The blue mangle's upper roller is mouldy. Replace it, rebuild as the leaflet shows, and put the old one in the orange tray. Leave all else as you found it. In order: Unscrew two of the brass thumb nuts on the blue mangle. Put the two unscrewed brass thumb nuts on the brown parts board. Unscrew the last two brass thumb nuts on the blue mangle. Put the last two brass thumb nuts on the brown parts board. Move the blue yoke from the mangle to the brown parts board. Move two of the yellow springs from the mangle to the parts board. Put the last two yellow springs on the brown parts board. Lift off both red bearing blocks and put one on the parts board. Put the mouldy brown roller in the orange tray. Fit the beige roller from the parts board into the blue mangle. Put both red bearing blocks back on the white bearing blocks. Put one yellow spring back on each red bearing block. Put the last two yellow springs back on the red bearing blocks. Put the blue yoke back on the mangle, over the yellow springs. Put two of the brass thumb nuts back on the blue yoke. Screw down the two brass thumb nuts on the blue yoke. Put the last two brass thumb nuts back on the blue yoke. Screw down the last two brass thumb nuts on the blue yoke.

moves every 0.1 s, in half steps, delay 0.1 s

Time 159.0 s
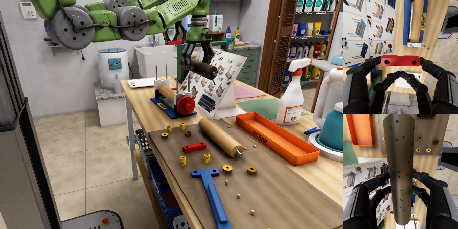C524 R529550481500600501407500462041t518472646i518530646m482530646r482472646e468507437 L504535566500600500409500459074t518544646i518454647m482495647r482505647e440494527

R550520414499502498500
R548534419499502498500
R545548423
R544554427499502498500
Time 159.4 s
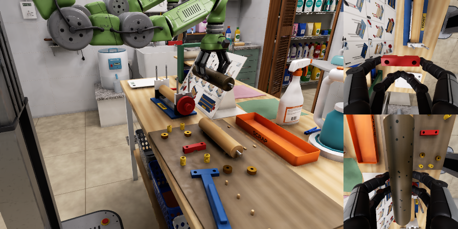C524 R541556463500600500407500464041t518472646i518530646m482530646r482472646e473511429 L504535566500600500409500459074t518544646i518454647m482495647r482505647e440494527

R541558430
R541558428499502498500
R542556428
R541556428499502498500
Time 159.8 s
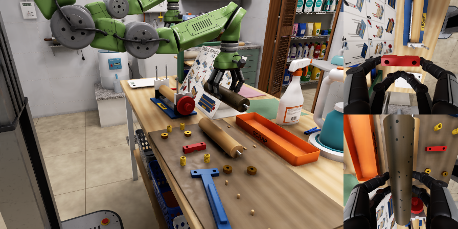C524 R551570448499600500406499465041t518472646i518530646m482530646r482472646e478517422 L504535566500600500409500459074t518544646i518454647m482495647r482505647e440494527

R540554433
R536550439501502497500
R526536453
R517522469
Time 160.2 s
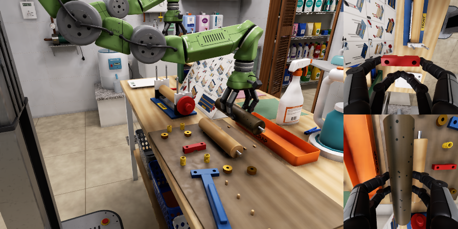C524 R559582434499600500406499466041t518472646i518530646m482530646r482472646e483519416 L504535566500600500409500459074t518544646i518454647m482495647r482505647e440494527

R508508487
hold
hold
hold
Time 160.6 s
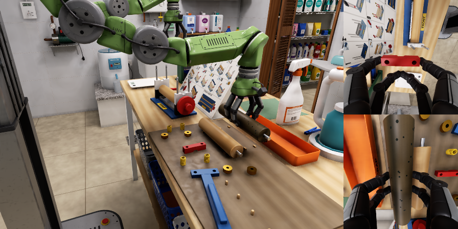C524 R561585431500600500406500466041t518472646i518530646m482530646r482472646e485520415 L504535566500600500409500459074t518544646i518454647m482495647r482505647e440494527

hold
hold
R496494499
R494494500
hold
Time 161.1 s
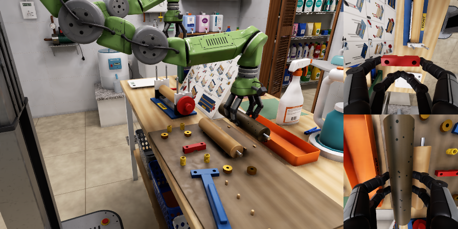C524 R561584431500600500406500466041t518472646i518530646m482530646r482472646e485520415 L504535566500600500409500459074t518544646i518454647m482495647r482505647e440494527

hold
hold
B503500500
B510499500
R498494501 B519498500
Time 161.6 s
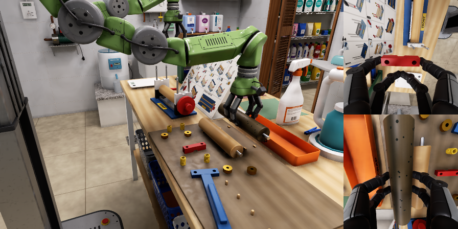C524 R561584431500600500406500466041t518472646i518530646m482530646r482472646e485520415 L504535566500600500409500459074t518544646i518454647m482495647r482505647e440494527

B529498500
B537497501
B541497501
B542497501
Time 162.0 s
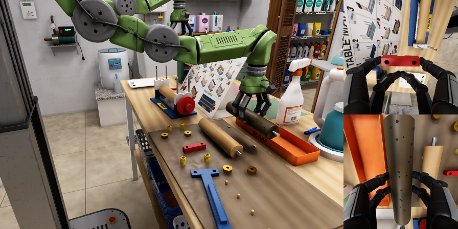C524 R572584435500600500406501466041t518472646i518530646m482530646r482472646e496519419 L514534569500600500409500459074t518544646i518454647m482495647r482505647e452494531

B540497500
B535497500
B527498500
B518499500
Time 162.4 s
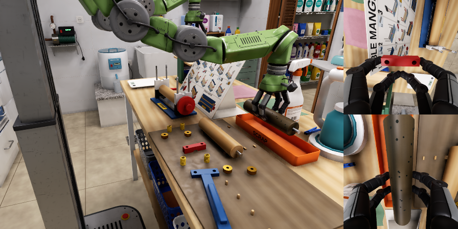C524 R590585441500600500406500466041t518472646i518530646m482530646r482472646e512520424 L532536576499600500409500459074t518544646i518454647m482495647r482505647e467494536

B508499500
hold
hold
hold
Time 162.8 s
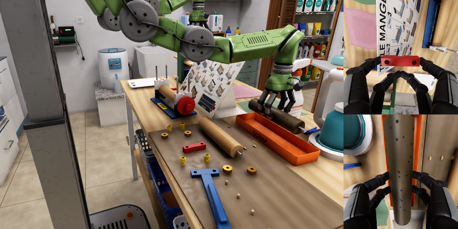C524 R593585442500600500406500466041t518472646i518530646m482530646r482472646e516520425 L536535577500600500409500459074t518544646i518454647m482495647r482505647e471494537

hold
hold
R501498502
hold
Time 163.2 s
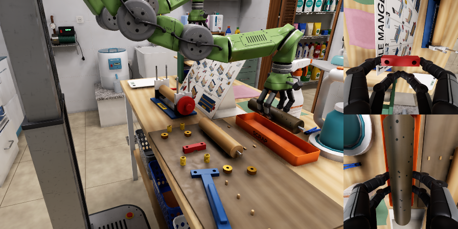C524 R593584442500600500406500466041t518472646i518530646m482530646r482472646e517520425 L535535577500600500409500459074t518544646i518454647m482495647r482505647e472494537

hold
hold
hold
hold
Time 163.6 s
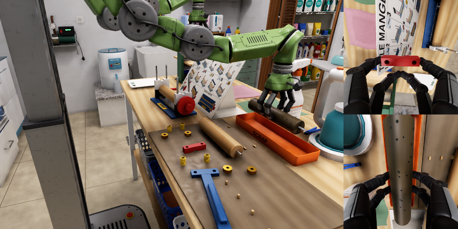C524 R593584442500600500406500466041t518472646i518530646m482530646r482472646e517520425 L535535577500600500409500459074t518544646i518454647m482495647r482505647e472494537

hold
hold
hold
R497520497500502500500
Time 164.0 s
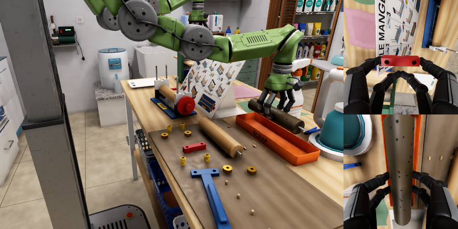C524 R593584442500600500406500466041t518472646i518530646m482530646r482472646e517520425 L535535577500600500409500459074t518544646i518454647m482495647r482505647e472494537

R496544495498504501500
R496546495498504501500
R499532498
R497526499
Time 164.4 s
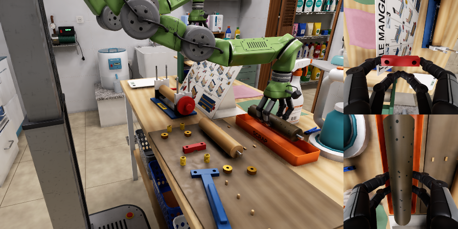C524 R593592441499600500405499468041t518472646i518530646m482530646r482472646e518520425 L535535577500600500409500459074t518544646i518454647m482495647r482505647e472494537

R496524499
R496524499
R496520499
R496510499
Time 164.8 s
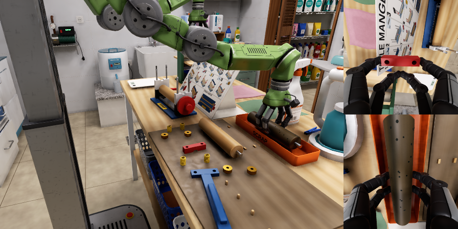C524 R593599441500600500405499468041t518472646i518530646m482530646r482472646e519521426 L535535577500600500409500459074t518544646i518454647m482495647r482505647e472494537

hold
hold
R496498499t500529489i500456479m500456480r500541481
Rt500510497i500483496m500483496r500515496
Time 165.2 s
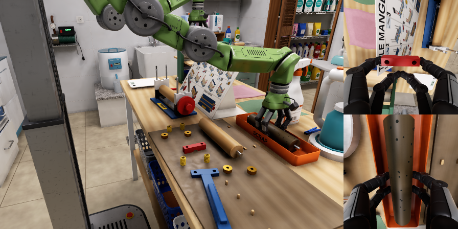C524 R593601441500600500405500468042t518472646i518530646m482530646r482472646e519521426 L535535577500600500409500459074t518544646i518454647m482495647r482505647e472494537

Rt500499500i500500501m500500501r500500501
Rt500499500i500501500m500501500r500499500
Rt500499500i500502500m500501500r500499500
Rt500499500i500502499m500502499r500498499
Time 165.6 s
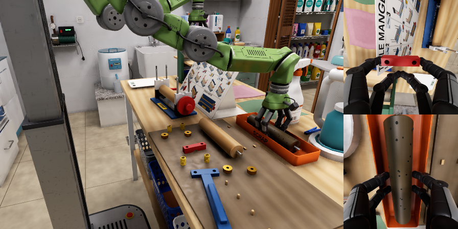C524 R593601441500600500405500468046t518469646i518532647m482532647r482471647e519521426 L535535577500600500409500459074t518544646i518454647m482495647r482505647e472494537

L497498499
Rt500499499r500497499
R495496498t500499500
R495478498i500501500m500502500r500497500
R496458499
R497440499m500501500
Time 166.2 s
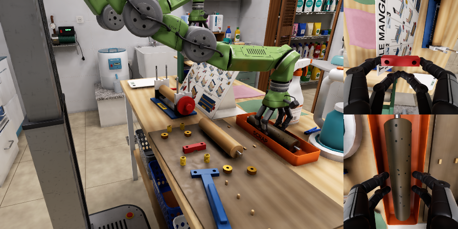C524 R593598441500600500405500468050t518468646i518533646m482534646r482468646e519521425 L535535577500600500409500459074t518544646i518454647m482495647r482505647e472494537

R495436498m500499500r500499501
R481446494t500499500m500499500
R465462491500498500500
R448480484
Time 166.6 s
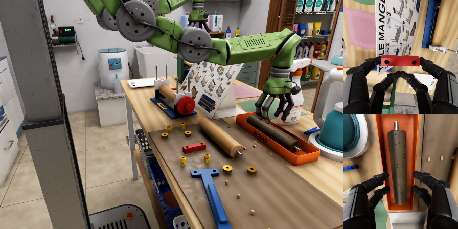C524 R591586441501600500405501468050t518467646i518533646m482534646r482467646e516521425 L535535577500600500409500459074t518544646i518454647m482495647r482505647e472494537

R438492480501496502500
R445498481
R462498488t500500501
R481500494
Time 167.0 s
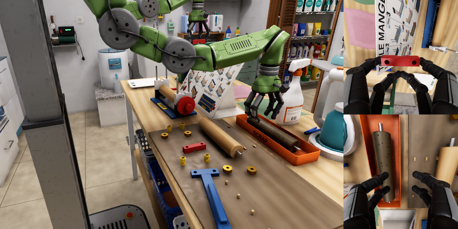C524 R580584437501600500406501466051t518467646i518533646m482534646r482467647e505528422 L535535577500600500409500459074t518544646i518454647m482495647r482505647e472494537

hold
hold
hold
R496498499500498500500 B499500500
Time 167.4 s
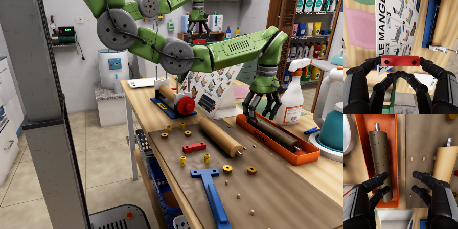C524 R579585437500600500406500466051t518467647i518533646m482534646r482467647e503529421 L536535577500600500409500459074t518544646i518454647m482495647r482505647e472494537

B491501500
B477502500
B462503499
B451503499
